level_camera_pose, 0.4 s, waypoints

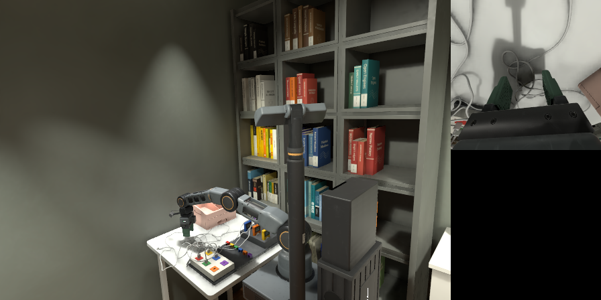R -255 706 1349, 0 100 0, 17 0 99, 56. Base. Camera 762, -1 18 98, 100 6 0
R436677587500600500517500599056 B500500500

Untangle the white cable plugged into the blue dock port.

R436678589500600500502500600040
